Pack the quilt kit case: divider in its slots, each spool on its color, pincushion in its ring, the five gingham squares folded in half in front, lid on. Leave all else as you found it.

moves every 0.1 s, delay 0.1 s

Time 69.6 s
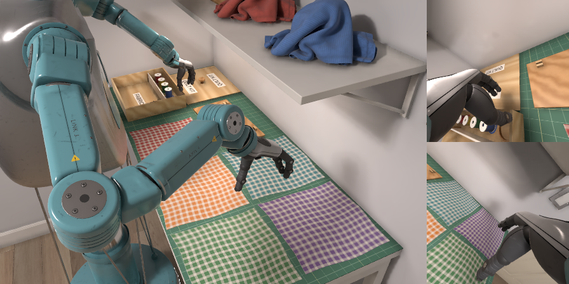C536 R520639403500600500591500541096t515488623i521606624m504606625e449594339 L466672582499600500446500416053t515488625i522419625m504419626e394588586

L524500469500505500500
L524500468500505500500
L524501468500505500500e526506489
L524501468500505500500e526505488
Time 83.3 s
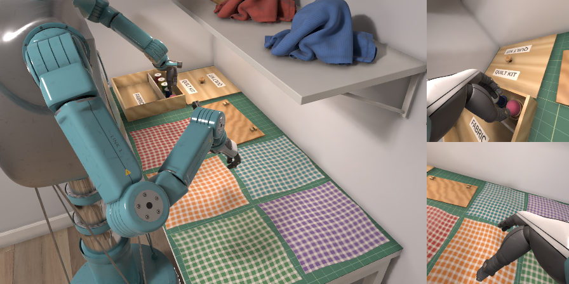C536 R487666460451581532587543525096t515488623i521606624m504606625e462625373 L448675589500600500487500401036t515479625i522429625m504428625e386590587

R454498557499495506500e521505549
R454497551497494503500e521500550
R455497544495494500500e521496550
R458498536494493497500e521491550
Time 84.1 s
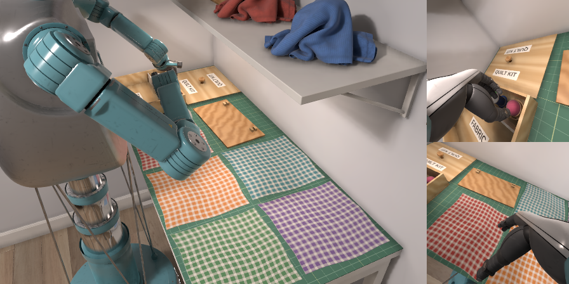C536 R454666495451586513584543532096t515488623i521606624m504606625e479619413 L448675589500600500487500401036t515479625i522429625m504428625e386590587

R490506506495496485500e510476537
R497506503496497484500e508476534
R502505501497497484500e506477531
R506505500498498485500e505478527
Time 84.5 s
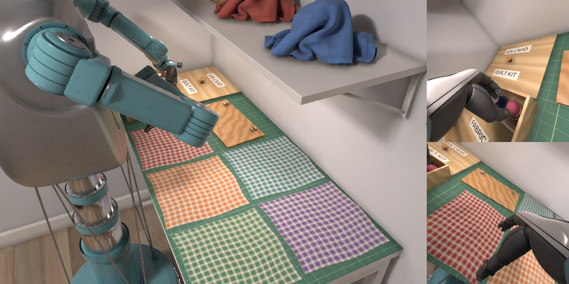C536 R451669497471596504591526533096t515488623i521606624m504606625e484609428 L448675589500600500487500401036t515479625i522429625m504428625e386590587

R509503499498498485500e503479523
R511502499499498487500e502482519
R511501499500499489500e501485516
R510501499500499491500e500487513
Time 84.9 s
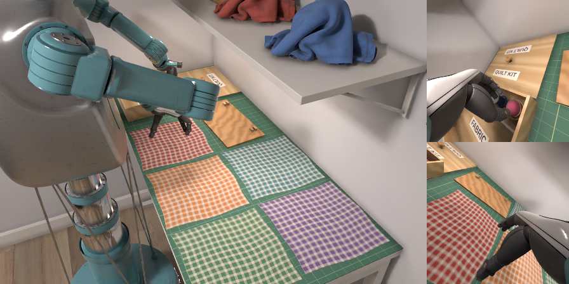C536 R456670496491600501593509535096t515488623i521606624m504606625e485601436 L448675589500600500487500401036t515479625i522429625m504428625e386590587

R508500500500499493500e500490509
R505500500500499495500e499494506
hold
hold
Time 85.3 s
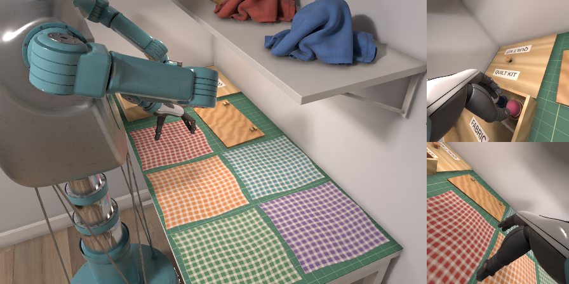C536 R459670496500600500593500536096t515488623i521606624m504606625e485598438 L448675589500600500487500401036t515479625i522429625m504428625e386589586

R500500500
hold
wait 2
Le495508498
Le490515496
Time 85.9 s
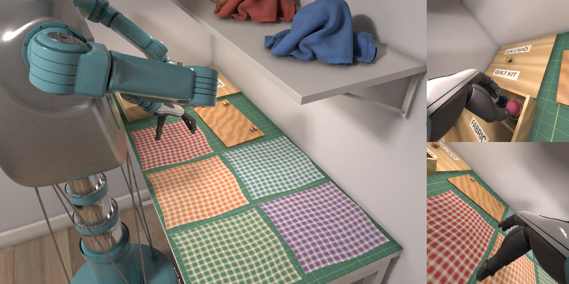C536 R460670496500600500593500536096t515488623i521606624m504606625e485598438 L449675589500600500487500401036t515479625i522429625m504428625e385591586

Le487519494
L500500500e487520492
Le488521491
Le489521490
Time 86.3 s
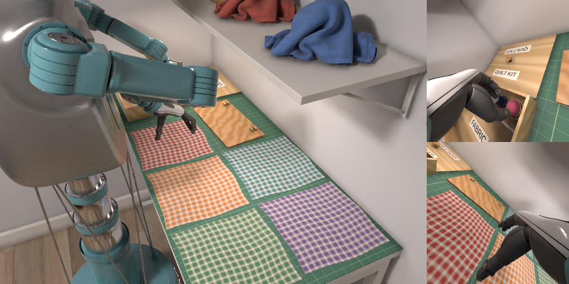C536 R460670496500600500593500536096t515488623i521606624m504606625e485598438 L448675589500600499487499401036t515479625i522429625m504428625e380599583

Le489522489
Le489522487
Le490523485
Le491524483
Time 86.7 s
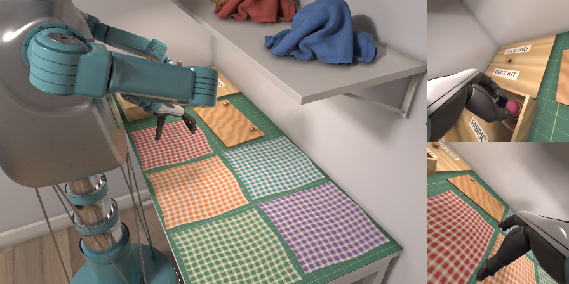C536 R460670496500600500593500536096t515488623i521606624m504606625e485598438 L448675589500600499487499401036t515479625i522429625m504428625e375608578

Le492526481
L501500500e493526478
Le495527476
L500500500e496527473
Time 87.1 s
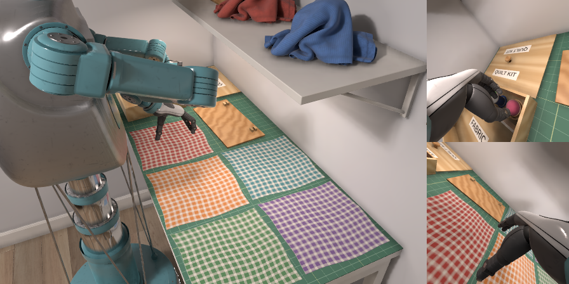C536 R460670496500600500593500536096t515488623i521606624m504606625e485598438 L449675589500600499487499401036t515479625i522429625m504428625e372619570

Le498527470
Le501526468
Le504525466
Le507524463
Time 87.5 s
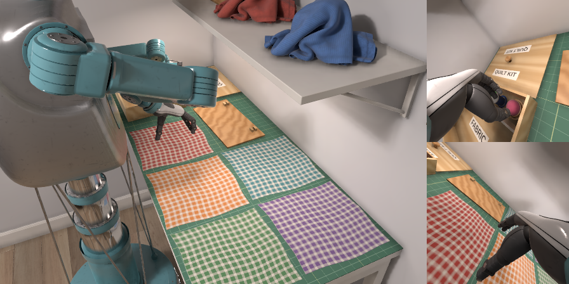C536 R460670496500600500593500536096t515488623i521606624m504606625e485598438 L448675589500600499487499401036t515479625i522429625m504428625e372630557

Le510522462
Le513520461
Le516517460
L500500500e518513462
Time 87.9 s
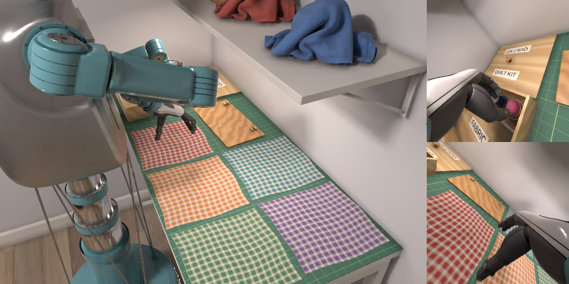C536 R460670496500600500593500536096t515488623i521606624m504606625e485599438 L449675589500600499487499401036t515479625i522429625m504428625e377638540

Le512507476
hold
hold
R500501500t500501501i500499501m500498500 L500500494500504500500t500501500i500498500m500499500
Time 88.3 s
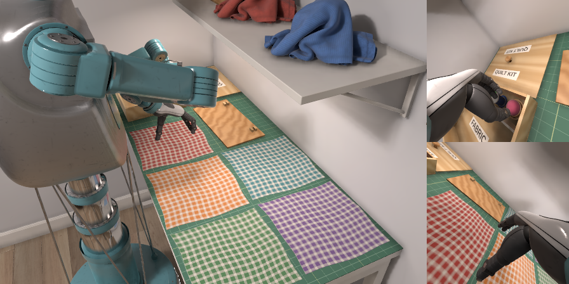C536 R460670496500600500593500536096t515488623i521606624m504606625e485598438 L448675589500600500487500401036t515479625i522429625m504428625e380640534

R500503500t500507501i500493501m500493500 L499500487500508500500t500502500i500497500m500498500
R500504500t500511501i500488501m500488500 L498500482500511500500
R499505500t500515501i500486501m500488500 L498499481501513500500
R499505500t500513500i500488500m500488500 L499499480500514500500
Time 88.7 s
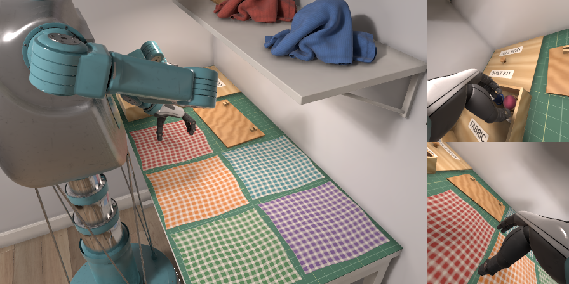C536 R460672496500600500593500536080t515499624i521593626m504595625e485599438 L448674583500600500473500404040t515480625i522426625m504426625e373640532

R500505500t500512500i500489500m500488500 L499500479500514500500
R500505500t500513500i500490500m500488500 L499500480500514500500
R500505500500501500500t500512500i500489500m500488500 L498500480500514500500
R500505500t500503500i500499500m500499500 L498500480499514500500
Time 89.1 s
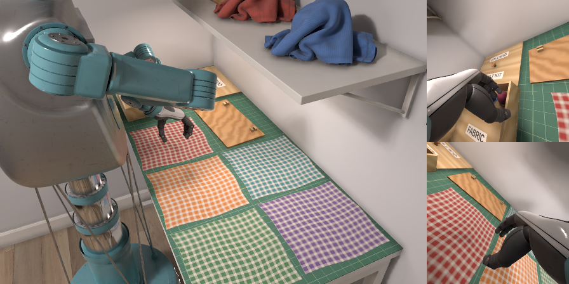C536 R459674496500600500593500536051t515515624i521580626m504580625e484601438 L447674574500600500453500412040t515481625i522426625m504426625e366640532

R500505500t501513498i500492499m500496499 L499499480500514500500
R500505500t500501500i500496500m500496500 L499499480500514500500
R500505500t500502500m500495500e498506497 L499500479500514500500
R500505500t500501500i500498500m500499500e497509495 L498500480500514500500
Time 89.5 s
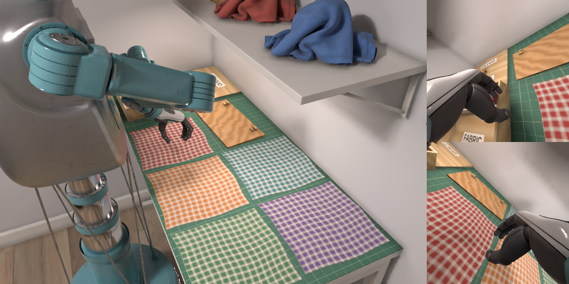C536 R459676496500600500593500536040t515520624i521574626m504576625e483602438 L446674565500600501436501423040t515481625i522426625m504426625e359639532

R500505500t501514497i500491498m500497499e497509494 L498499480499514500500
R500505500t500499500i500501500m500499500 L498499480499514500500
R500505500i500503500 L499500480500514500500
R500506500i500505501 L499501483500514500500
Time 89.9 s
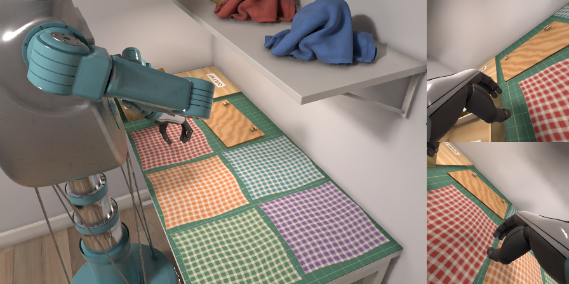C536 R459678496500600500594500535036t516523624i521573625m504574625e482605436 L445674557500600501422500438040t515481625i522426625m504426625e353636534

R500506500 L499501486500514500500
R500506500 L499503487500513500500
R500507500 L498505486500511500500
R500510500 L498511485499508500500
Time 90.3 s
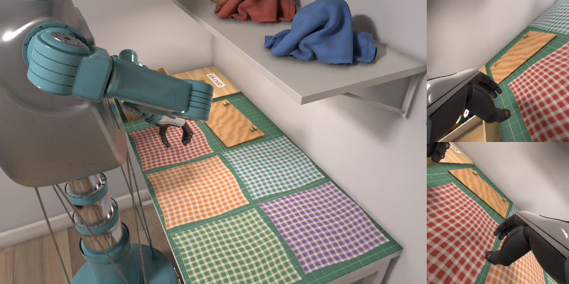C536 R459681496500600500593500536040t515519624i521574626m504575625e481607436 L444675551500600501412500453040t515481625i522426625m504426625e350634537

R500513500e495511496 L498518484499505500500
R500515500e493515493 L498524487500504500500
R501516499e493513494 L497525490500504500500
R500515500e493510496 L497525492500504500500
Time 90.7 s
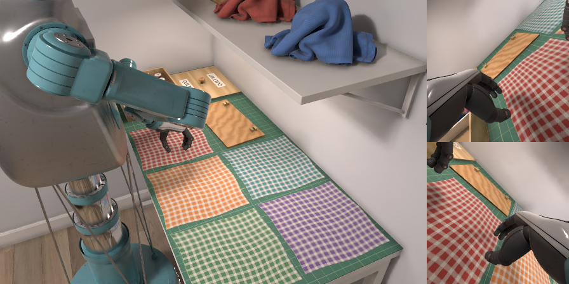C536 R460687496500600500594500535040t515519624i521574626m504575625e479611434 L443684546500600501408500460040t515481625i522426625m504426625e348634535

R499515500e493511495 L498524493500503500500
R500512500e493512494 L498519495500502500500
R501509499e495510494 L499513496500502500500
Re497505496 L499507498
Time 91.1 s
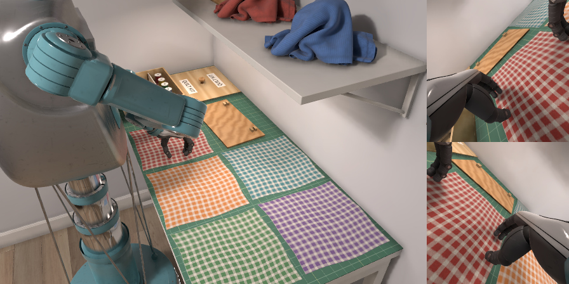C536 R459692496500600500593500535040t515519624i521574626m504575625e476616432 L442692543500600501407500463040t515481625i522426625m504426625e347634533

hold
L500500500
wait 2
R499501500
L500501500
R500502500 L500502500
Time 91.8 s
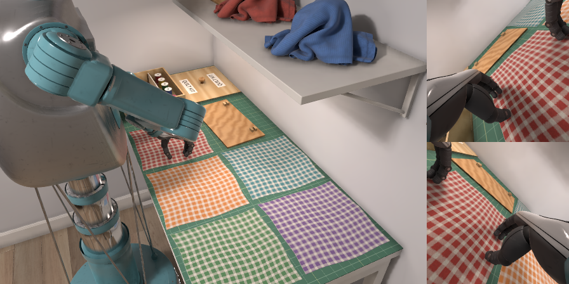C536 R459692496500600500593500535040t515519624i521574626m504575625e475616432 L442693543500600501407500464040t515481625i522426625m504426625e347634533

L500502500
R500502500 L500502500
L500502500
R500501500
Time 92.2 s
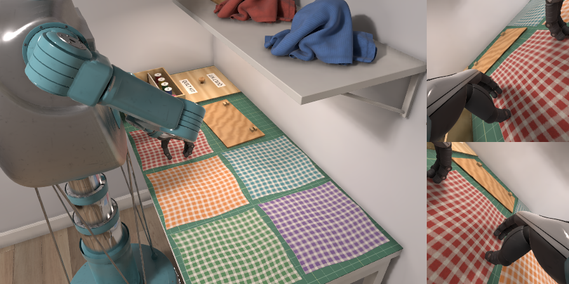C536 R459693496500600500593500535040t515519624i521574626m504575625e475617432 L442693543500600501407500464040t515481625i522426625m504426625e347634533

R500501500 Li499500500
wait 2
Rt500505500i500495500m500495500 Lt500494500i500504500m500505500
hold
Ri500494500m500495500 Li500505500m500505500
Rt500504500i500494500m500495500 Lt500494500i500505500m500505500
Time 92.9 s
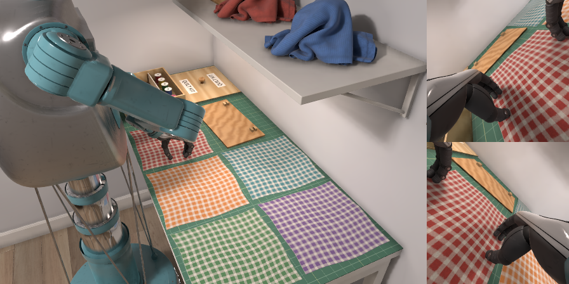C536 R460693496500600500594500535033t515523624i521572626m504570625e475617432 L442693543500600501407500464034t515478625i521428625m504430625e347634533

R499502500i500494499m500495500 Li500505500m500505500
Rt500503500i500493499m500495500 Lt500494499i500505500m500505500
Rt500503500i500493499m500495500 Lt500492499i500505500m500505500
R500501500t500503500m500495500 Li500505500m500505500
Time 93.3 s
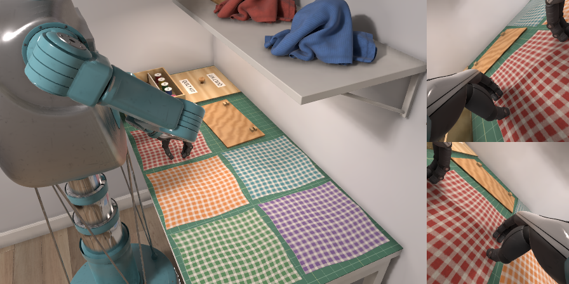C536 R459693496500600500593500535024t515526624i521565625m504565625e475617432 L442693543500600501407500464025t515474625i521433626m504435625e347634533

Rt500504500i500496500m500495500 Li500506500m500505500
Rt500504500i500496500m500495500 L499502500500500500500t500496500i500506500m500505500
Rt500505500m500495500 Li500507500m500505500
Rt500506500i500496500m500495500 Lt500496500i500507499m500505500
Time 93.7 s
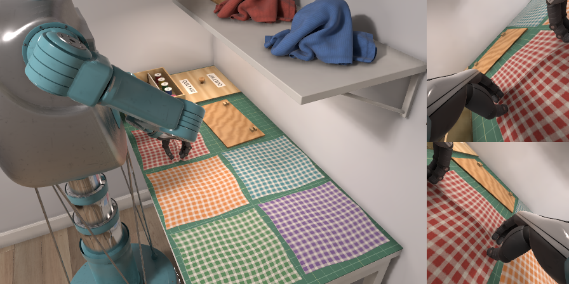C536 R459693496500600500593500536018t515528625i521561625m504559626e475617432 L442693543501600501407501464014t515469624i521438626m504441626e347634533

Rt500506500i500496500m500494500 Lt500495500i500508499m500506500
Rt500507499i500496500m500494499 Lt500495500i500507500m500506500
Rt500508499i500495500m500494499 Lt500494500i500505500m500506500
Rt500502499i500495500m500494499 Lt500493500i500506499m500506500
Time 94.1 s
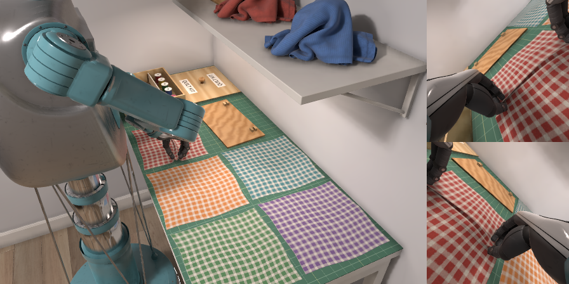C536 R459693496500600500593500536008t515532625i521556625m504553625e475617432 L442693543500600501407501464004t515466625i521446626m504448626e347634533

Ri500495500m500495500 Lt500496499i500504499m500502499
Rt500499500i500494499m500496500 L499502501t502483494i499511496m501506497
Ri500494499 L499502501t503470488i498518492m501511495
Rt500502500i500498500m500499500 Lt505464482i497523488m501513493
